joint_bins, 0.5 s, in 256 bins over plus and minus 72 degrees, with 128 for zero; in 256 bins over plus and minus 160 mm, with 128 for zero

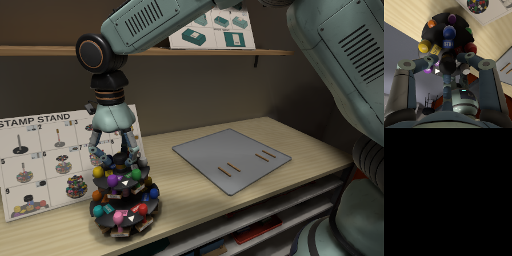R joints -35 31 84 -4 61 138, 457 314 215, 0 -1 -100, -18 -98 1, 43, tips 0 -30 146, 27 13 146, -25 13 146. Torso joints 308. Base. Camera 21 451 493, 69 -60 -41, -65 -76 3

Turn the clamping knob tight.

128 125 125 128 134 128 82 128 129 128 128 128 128 127 129 128 128 128 128 128
